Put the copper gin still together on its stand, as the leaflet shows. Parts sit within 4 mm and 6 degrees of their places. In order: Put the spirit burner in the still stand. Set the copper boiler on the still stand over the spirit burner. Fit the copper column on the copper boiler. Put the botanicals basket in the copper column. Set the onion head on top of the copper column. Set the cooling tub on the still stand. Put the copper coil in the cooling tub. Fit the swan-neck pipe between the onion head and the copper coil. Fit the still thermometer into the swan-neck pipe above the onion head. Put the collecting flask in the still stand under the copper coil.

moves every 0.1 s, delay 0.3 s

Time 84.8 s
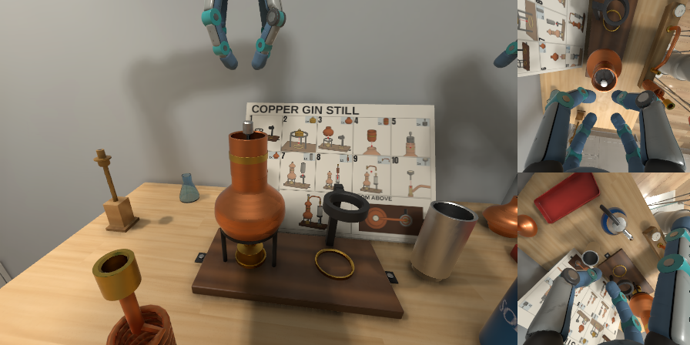C525 R577498304499600500400499503012t500487623i595500610m500513623r404500609e608459238 L495495327499600501575501433032t500523623i522500623m500477623r477500623e426456334 E532524

R500500501 B500505563
L499499500 B500507569
R499498500 B500510571
L499499500 B500512571
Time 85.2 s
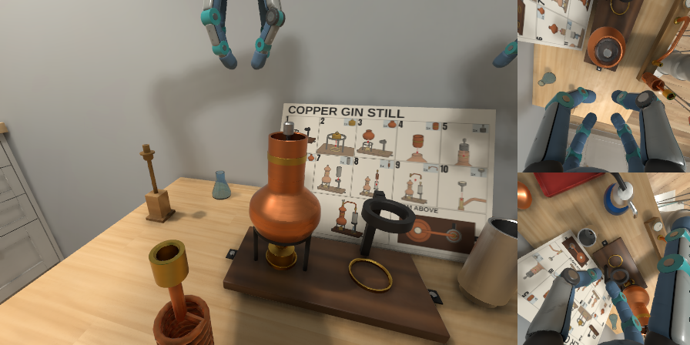C524 R576498304499600500400499503012t500487623i595500610m500513623r404500609e608459237 L495495327499600501575501433032t500523623i522500623m500477623r477500623e428456335 E532524

R500499501 L500499500500499500500 B500515570
L500499500 B499518566
B498521559
B498523557
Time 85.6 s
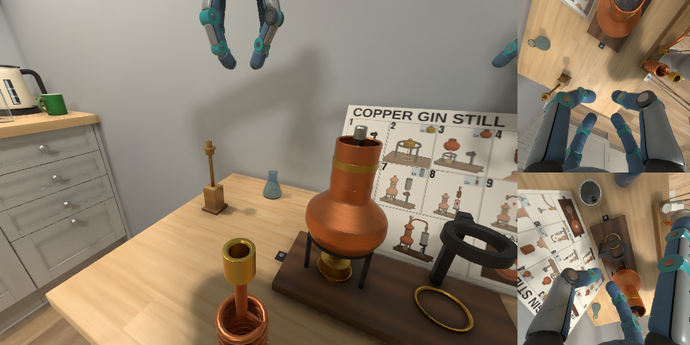C524 R576498305499600500400499503012t500487623i595500610m500513623r404500609e608459236 L495495327499600501575501434032t500523623i522500623m500477623r477500623e429456335 E532524

B499526552
B499528542
B499529531
L501498498 B500530525
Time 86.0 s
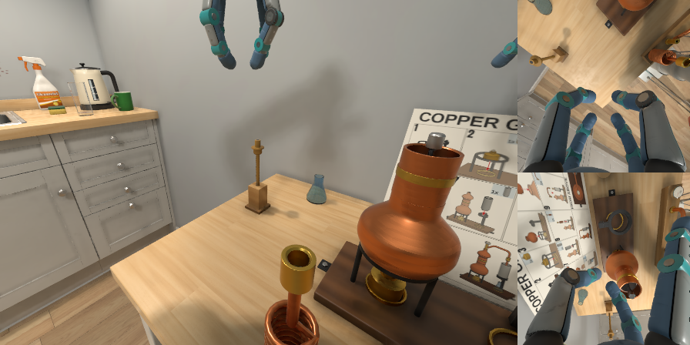C524 R576498305499600500400499503012t500487623i595500610m500513623r404500609e608459238 L495495327499600501575501434032t500523623i522500623m500477623r477500623e427456335 E532524

B501531519
R498498499 L499499500 B498532519
L501499499500501500500 B491532534
L499498497 B485531560
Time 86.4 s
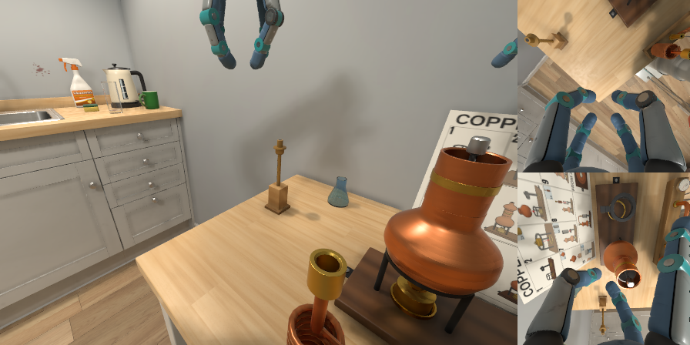C524 R576498305499600500400499503012t500487623i595500610m500513623r404500609e608459240 L495495327499600501575501434032t500523623i522500623m500477623r477500623e426456334 E532524

B481530579
R497498500 L497499500 B479531587
R500500502 L500500501500499500500 B479532589
B482533585
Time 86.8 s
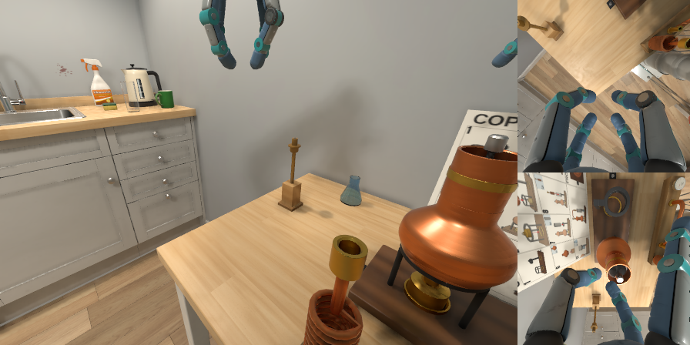C524 R576498305499600500400499502012t500487623i595500610m500513623r404500609e609459239 L495495327499600501575501433032t500523623i522500623m500477623r477500623e428456336 E532524

B486535572
R501499500 L501499500 B493537555
B499538541
R500500500 L501499502
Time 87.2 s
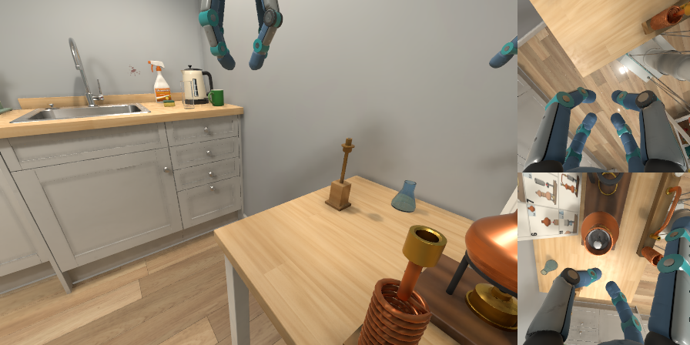C524 R576498305500600500400500503012t500487623i595500610m500513623r404500609e608459240 L495495327500600501575501434032t500523623i522500623m500477623r477500623e427457335 E532524

L501499501500501500500
R503499497
hold
hold
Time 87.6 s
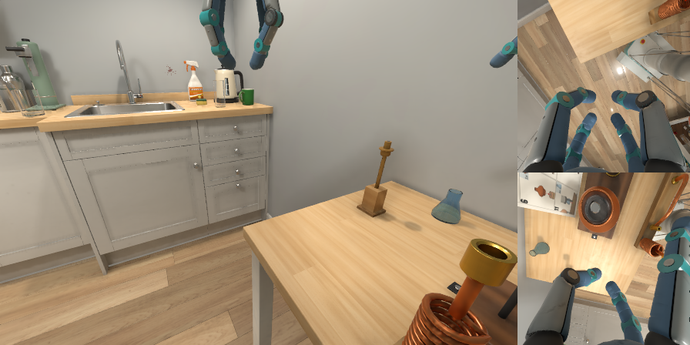C525 R576498305500600500400500502012t500487623i595500610m500513623r404500609e608458240 L495496327500600501575501434032t500523623i522500623m500477623r477500623e425456333 E532524

hold
hold
hold
hold
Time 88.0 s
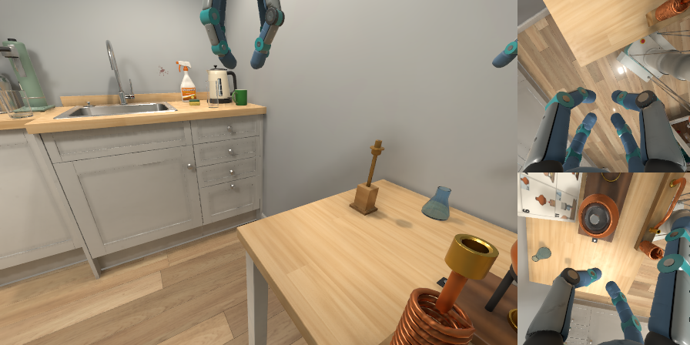C524 R576498304499600500400499503012t500487623i595500610m500513623r404500609e608459240 L495495327499600501575501433032t500523623i522500623m500477623r477500623e426456333 E532524

B500500499 E496499
E479494
R499498498 L500498499 E449486
R502499498500501500500 L502499500500501500500 E415477
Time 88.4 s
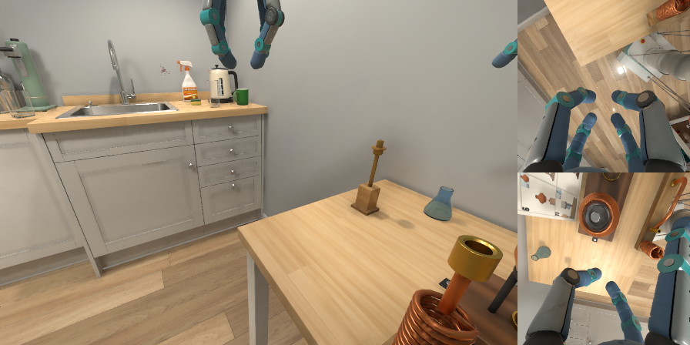C525 R576498304499600500400499503012t500487623i595500610m500513623r404500609e608459240 L495495327499600501575501433032t500523623i522500623m500477623r477500623e425456333 E532524

R503500499 E386469
E368465
R498497498 E364464
R497498499 L498498498 E375467
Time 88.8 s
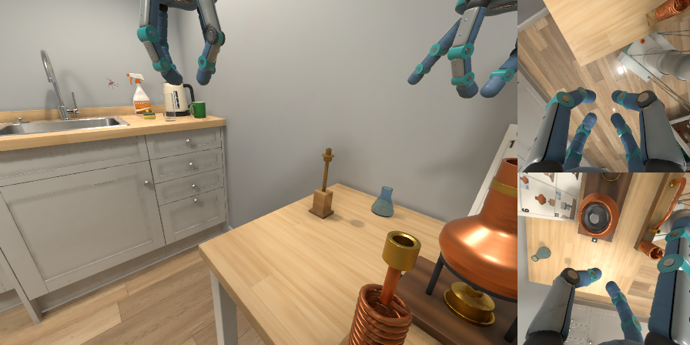C521 R556500320499600499402499479012t500487623i595500610m500513623r404500609e602460264 L472497323499600501588501452032t500523623i522500623m500477623r477500623e402458312 E518520

R498499501500499500500 L499499499500499500500 E400473
R499499500 E435482
hold
hold
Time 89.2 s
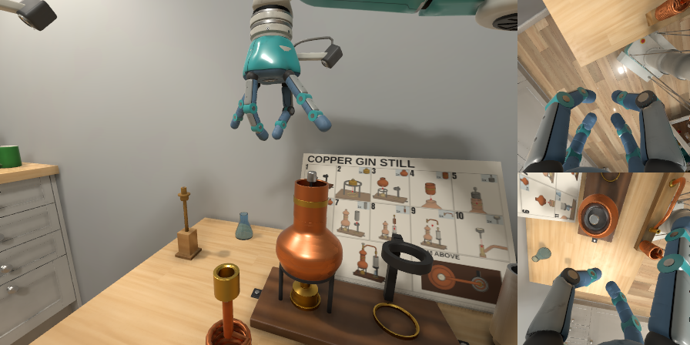C512 R497503335500600499429499430012t500487623i595500610m500513623r404500609e566464314 L425500293499600500600501507032t500523623i522500623m500477623r477500623e372461246 E486512

hold
hold
hold
hold
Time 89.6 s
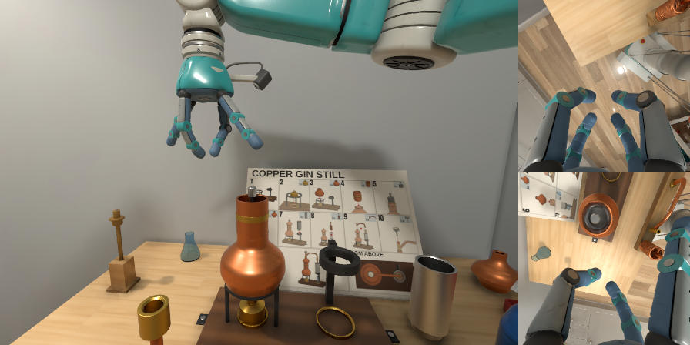C509 R479504334500600499442499419012t500487623i595500610m500513623r404500609e551465323 L415501279499600500597501524032t500523623i522500623m500477623r477500623e371462225 E476509

hold
Rt500495502i501500499m500505502r502500501
Rt500479505i494500504m500521505r508500506
Rt500461505i486500510m500542505r516500511
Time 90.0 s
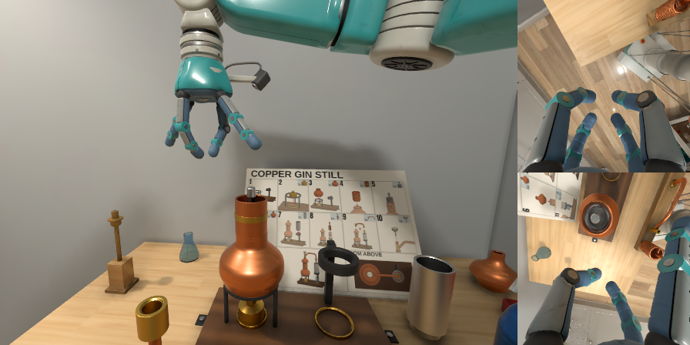C509 R479504334500600499442499419012t500487623i595500610m500513623r404500609e550465323 L415501279499600500597501524032t500523623i522500623m500477623r477500623e371462225 E476509

Rt500453499i482500511m500551499r519500512
Rt500461495i486500507m500541495r516500509
Ri493500503m500523494
Ri499500499
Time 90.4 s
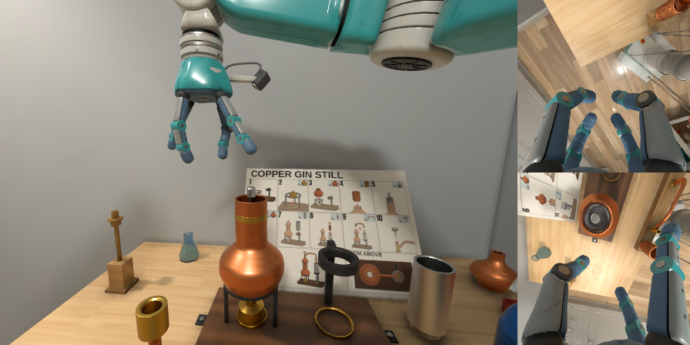C509 R479504334500600499442499419070t500458629i584500618m500541630r414500616e550465323 L415501279499600500597501524032t500523623i522500623m500477623r477500623e371462225 E476509

Ri502500498
R501499499t500501499i501500497m500500499r503500500
R506500500t500510499i493500497m500491499r511500500
R514502502t500512499i491500497m500489499r512500500
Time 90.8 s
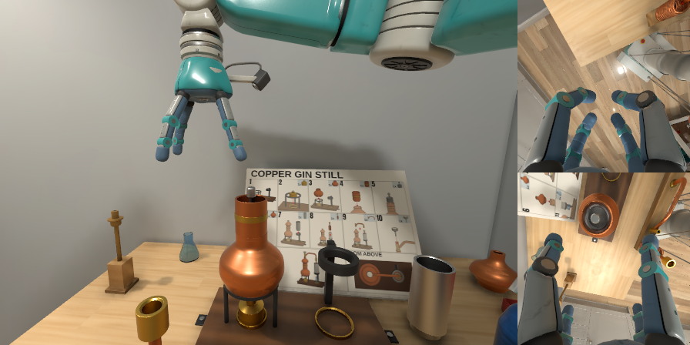C509 R479504334500600499442499419126t500428624i569500626m500572624r427500623e550465323 L415501279499600500597501524032t500523623i522500623m500477623r477500623e371462225 E476509

R523504504500502500500t500511500i494500498m500489500r512500500
R530505505500504500500t500508500i491500499m500489500r512500500
R538507506500508500500t500506500i489500500m500488500r512500500
R544509507500512500500t500505500i489500500m500489500r512500500
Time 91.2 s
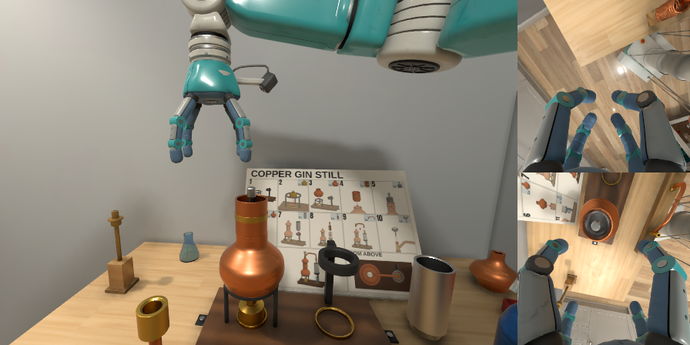C509 R483505334500600499442499419110t500438623i561500624m500562623r438500623e553465324 L415501279499600500597501524032t500523623i522500623m500477623r477500623e371462225 E476509

R547510508500513500500t500505500i489500500m500489500r512500500
R548510509500513500500t500507500i489500500m500488500r512500500e545503496
R548510509500514499500t500508500i489500500m500488500r512500500e544501493
R548510509500514499500t500509500i489500500m500494500r505500500e544502490
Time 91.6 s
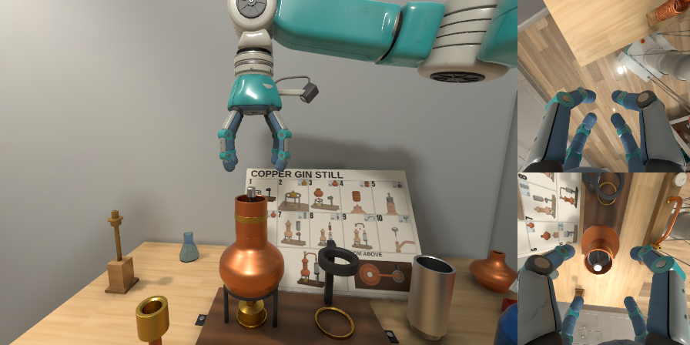C509 R500509338499600500431499428090t500446623i550500623m500549623r452500623e569468325 L415501279499600500597501524032t500523623i522500623m500477623r477500623e371462225 E476509

R548510509500514500500t500508500i495500500m500495500r505500500
R548509509500514500500t500511500i496500500m500496500
R548510508500514500500t500503500i493500499m500492499r508500499 L500499499
R548510508500514500500t500501500i498500500m500499500r501500500
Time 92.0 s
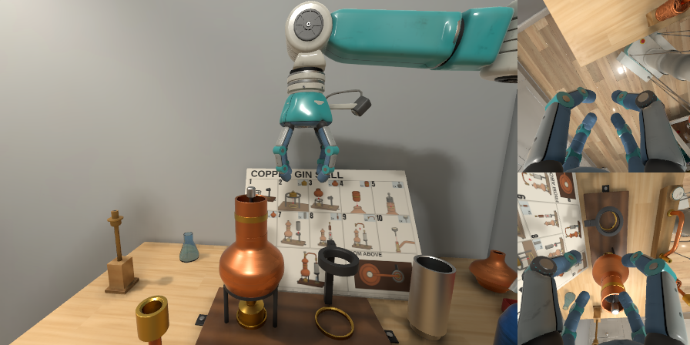C509 R521514342500600500417499444069t500456623i537500624m500538623r463500623e589469322 L415501279499600500597501524032t500523623i522500623m500477623r477500623e371462225 E476509

R548510509500514499500t500503499i497500499m500497499r502500499
R548510509500514499500t500511498i489500497m500489497r510500497
R548510509500514500500t500504500i501500500m500501500r498500500
R548510509500514500500t500500501i504500501r496500501
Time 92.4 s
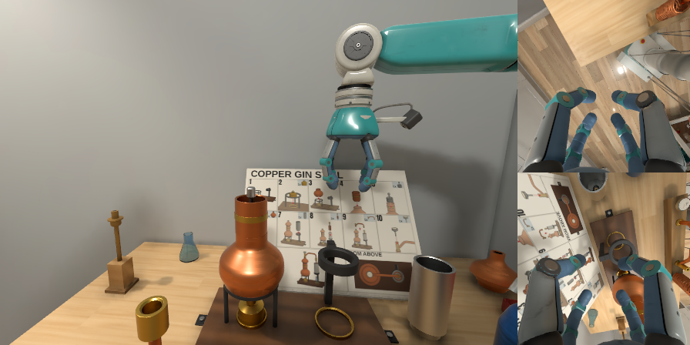C509 R542519347499600500407499463058t500462623i533500623m500533623r468500623e606470315 L415501279499600500597501524032t500523623i522500623m500477623r477500623e371462225 E476509

R548510509500514500500
R548510509500514500500
R548510509501514500500
R548510509501514499500
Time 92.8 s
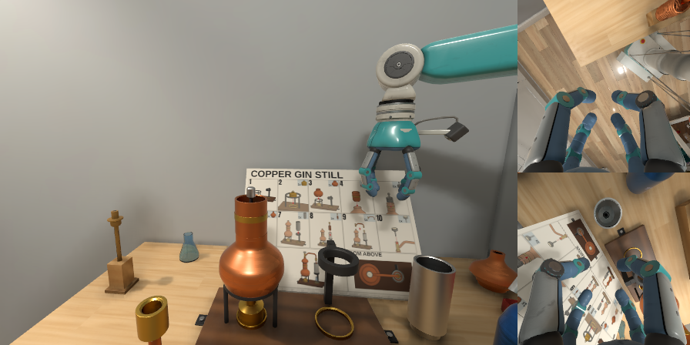C509 R563525351500600499401500484052t500467623i532500623m500532623r468500623e619469306 L415501279499600500597501524032t500523623i522500623m500477623r477500623e371462225 E476509

R548509509500513499500
R547509509500511500500
R548510509500507500500
R548510509
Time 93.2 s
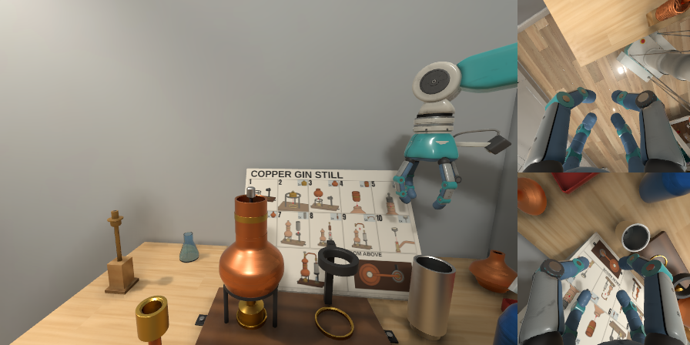C509 R585530356500600500400500505054t500466623i534500623m500534623r466500623e627467297 L415501279499600500597501524032t500523623i522500623m500477623r477500623e371462225 E476509

R548510509
R548510509e501500499
R548512509
R546513510
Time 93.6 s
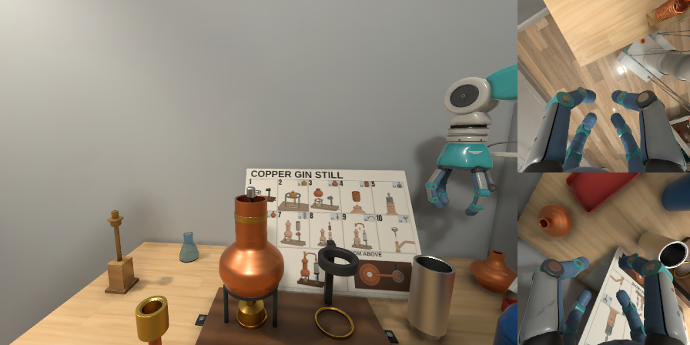C509 R606535360500600500401500513054t500466623i534500623m500534623r466500623e630466293 L415501279499600500597501524032t500523623i522500623m500477623r477500623e371462225 E476509

R543518508
R539522508
R530525506
R520525503
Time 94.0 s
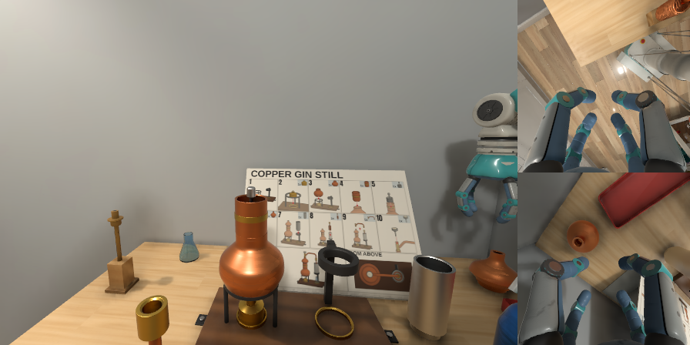C509 R626541364500600500401500513054t500466623i534500623m500534623r466500623e630468293 L415501279499600500597501524032t500523623i522500623m500477623r477500623e371462225 E476509

R511522501
R505516501
R501509500
hold
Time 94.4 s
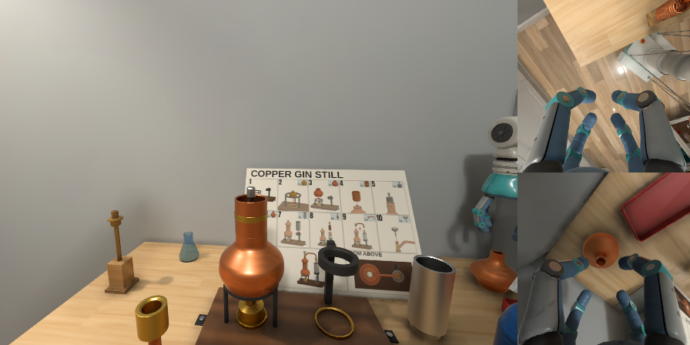C509 R638552366500600500401500513054t500466623i534500623m500534623r466500623e628476297 L415501279499600500597501524032t500523623i522500623m500477623r477500623e371462225 E476509

hold
hold
hold
hold
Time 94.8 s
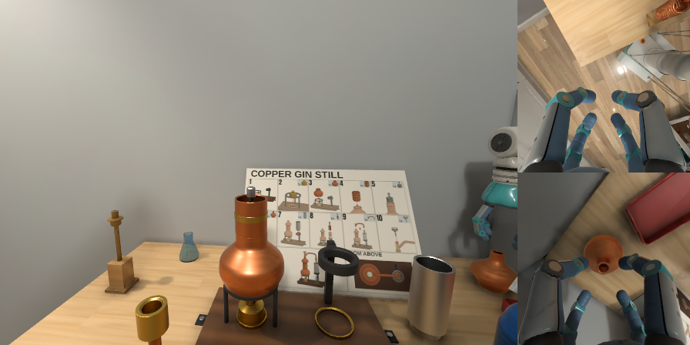C509 R639556367500600500401500513054t500466623i534500623m500534623r466500623e628479298 L415501279499600500597501524032t500523623i522500623m500477623r477500623e371462225 E476509

hold
R500498500
hold
hold
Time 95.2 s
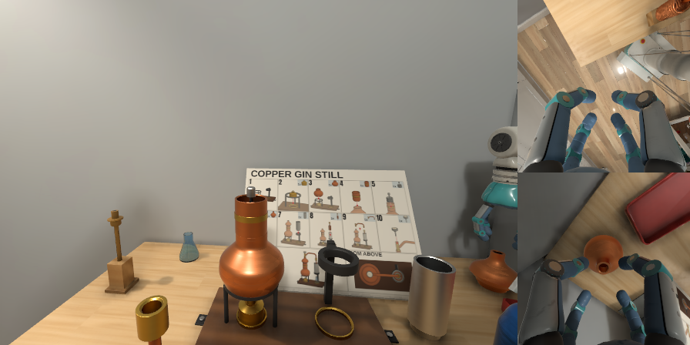C509 R639556367500600500401500513054t500466623i534500623m500534623r466500623e628479298 L415501279499600500597501524032t500523623i522500623m500477623r477500623e371462225 E476509

R500506500t500502500i498500500m500499500r501500500
R500514500t500505500i495500500m500495500r505500500
R500518500t500505500i495500500
R500517500t500505500i495500500m500495500r505500500
